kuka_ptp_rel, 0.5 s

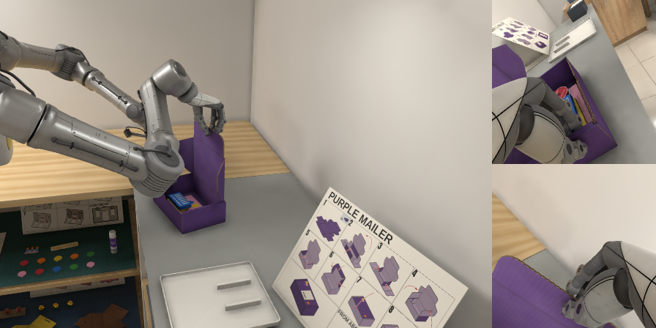R joints 56 15 -52 98 16 -94 64, 687 49 273, 11 0 -99, 99 8 11, 0, tips 17 43 134, 25 57 135, 6 58 135, -12 58 132. L joints 52 56 -77 104 94 -34 -41, 565 162 64, 1 -7 -100, -11 99 -7, 5, tips 17 -39 134, 26 -59 135, 6 -60 135, -12 -61 131. Torso joints 834. Base. Camera 130 -1231 817, 43 80 -43, 89 -46 3

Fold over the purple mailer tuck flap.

R: PTP_REL {A1 -6.13, A2 2.68, A3 -7.77, A4 5.87, A5 -21.53, A6 7.02, A7 6.88}
L: PTP_REL {A1 0.01, A2 0.01, A3 0.05, A4 -0.05, A5 0.14, A6 -0.06, A7 -0.11}
L: GRIP(0.0)
L: SET_thumb({thumb_x -0.9, thumb_y 0.4, thumb_z -0.1})
